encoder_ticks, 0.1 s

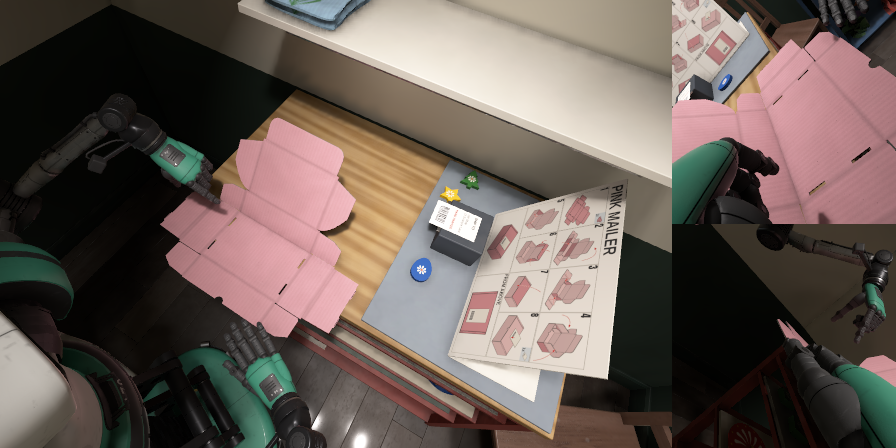R joints 34 72 -59 131 120 -29 -85, 316 -51 817, 14 50 -86, -9 87 49, 30, tips 55 104 74, 27 144 97, 4 153 102, -18 145 97, -40 123 86. L joints 4 65 27 120 97 -88 -46, 409 336 965, 14 8 -99, -38 92 3, 65, tips 23 5 125, 15 -105 124, 6 -44 76, -10 -40 69, -23 -38 66. Torso joints 206. Base. Camera 343 -215 1640, 35 36 -87, 78 -62 6
2437,2867,1379,3536,3417,1713,1084,30,55,104,74,27,144,97,4,153,102,-18,145,97,-40,123,86,2095,2786,2356,3418,3150,1042,1526,65,23,5,125,15,-105,124,6,-44,76,-10,-40,69,-23,-38,66,206,0,0,2048

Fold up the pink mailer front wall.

2430,2868,1379,3536,3416,1719,1077,29,55,104,74,27,143,98,4,153,102,-18,145,97,-40,123,85,2097,2788,2351,3421,3149,1046,1530,72,17,12,123,15,-106,124,6,-43,75,-10,-40,67,-21,-39,60,206,0,0,2048
